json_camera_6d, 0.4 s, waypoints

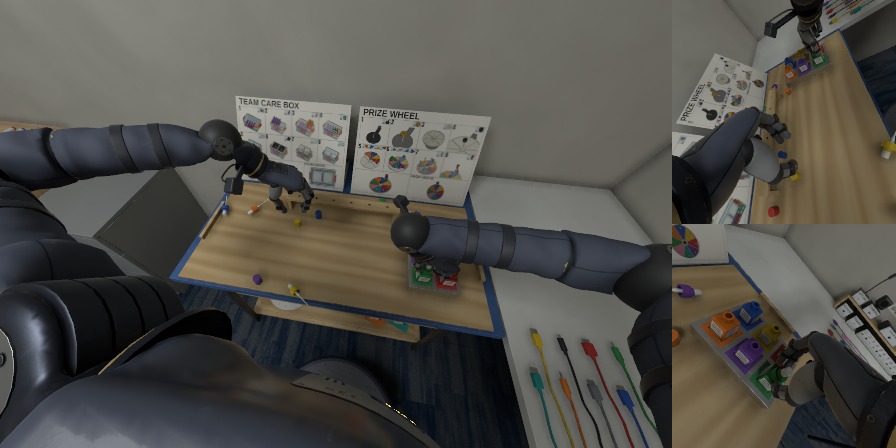R 238 112 581, 0 61 79, 99 -10 8, 29, tips 14 24 125, 24 69 125, 6 69 125, -10 41 61, -22 40 56. L -109 -42 577, 0 61 80, -98 17 -13, 33, tips 15 -23 124, 24 -71 125, 7 -71 125, -10 -40 66, -21 -39 60. Base. Head 23 53. Camera 625, 0 -61 -79
{"right": {"position": [0.238, 0.112, 0.581], "rotation": [-0.130, -0.787, 0.604, 0.991, -0.104, 0.079], "gripper": 0.029, "thumb": [0.014, 0.024, 0.125], "index": [0.024, 0.069, 0.125], "middle": [0.006, 0.069, 0.125], "ring": [-0.010, 0.041, 0.061], "little": [-0.022, 0.040, 0.056]}, "left": {"position": [-0.109, -0.042, 0.577], "rotation": [0.213, 0.778, -0.591, -0.977, 0.167, -0.131], "gripper": 0.033, "thumb": [0.015, -0.023, 0.124], "index": [0.024, -0.071, 0.125], "middle": [0.007, -0.071, 0.125], "ring": [-0.010, -0.040, 0.066], "little": [-0.021, -0.039, 0.060]}, "base": [0.000, 0.000, 0.000], "head": [0.400, 0.918]}

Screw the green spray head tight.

{"right": {"position": [0.239, 0.112, 0.581], "rotation": [-0.564, -0.654, 0.504, 0.826, -0.448, 0.343], "gripper": 0.029, "thumb": [0.015, 0.024, 0.125], "index": [0.024, 0.069, 0.125], "middle": [0.006, 0.070, 0.125], "ring": [-0.010, 0.039, 0.066], "little": [-0.021, 0.040, 0.059]}, "left": {"position": [-0.109, -0.042, 0.577], "rotation": [0.212, 0.778, -0.591, -0.977, 0.167, -0.131], "gripper": 0.034, "thumb": [0.015, -0.022, 0.124], "index": [0.024, -0.071, 0.125], "middle": [0.007, -0.070, 0.125], "ring": [-0.010, -0.040, 0.066], "little": [-0.021, -0.039, 0.060]}, "base": [0.000, 0.000, 0.000], "head": [0.400, 0.917]}
